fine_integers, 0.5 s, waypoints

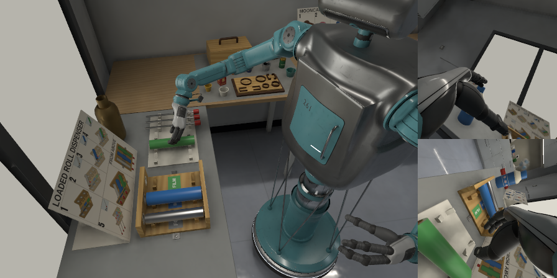R 530 -313 903, 47 -13 -87, 26 97 -1, 48, tips 15 16 124, 21 78 125, 4 79 125. L 268 320 1063, 61 -79 -7, -73 -53 -43, 96, tips 15 12 123, 21 -106 124, 4 -106 125. Base. Camera 650 472 1660, -24 -66 -71, -93 37 -4
53008,-31316,90311,3348,26143,-1040,4795,1510,1559,12415,2131,7849,12547,386,7857,12506,26759,32028,106293,16335,-13053,18994,9600,1513,1193,12311,2122,-10562,12426,406,-10615,12531,0,0,0

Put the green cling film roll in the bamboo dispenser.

51491,-36474,87386,3360,26193,-872,4819,1525,1529,12417,2128,7870,12548,385,7871,12507,26782,32030,106284,16343,-13049,18992,9600,1512,1192,12312,2123,-10561,12426,405,-10614,12531,0,-2,-2
